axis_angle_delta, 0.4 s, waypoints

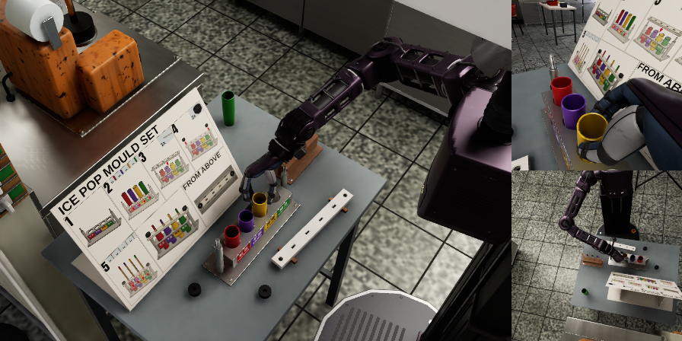R 459 32 121, -27 53 -80, 88 47 1, 30, tips 12 17 104, 18 59 105, 4 60 106, -10 54 102, -23 56 92. Base. Camera 156 710 1220, 25 -55 -80, -90 -43 1

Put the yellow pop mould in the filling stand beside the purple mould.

position: 0.0 0.0 -1.0; rotation: -0.77 -0.38 -0.52 0.1; gripper: 1.5; thumb: 0.1 0.9 -0.2; index: -0.1 -0.5 -0.1; middle: 0.0 -0.4 -0.1; ring: 0.0 0.1 0.0; little: 0.0 0.0 0.0
base: 0.0 0.0 0.0
